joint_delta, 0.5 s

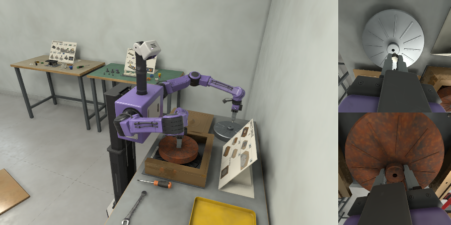R joints 111 15 71 124 -57 -80 108, 296 16 111, -1 0 -100, 32 -95 0, 48. L joints 110 50 56 63 -42 -95 33, 601 441 141, 0 0 -100, -5 -100 0, 16. Torso joints 741. Base. Camera 580 -1083 941, -27 84 -47, 94 33 3

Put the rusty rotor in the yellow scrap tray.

R550516535504578472488490 L503504499507497502502484 T501 B500500500
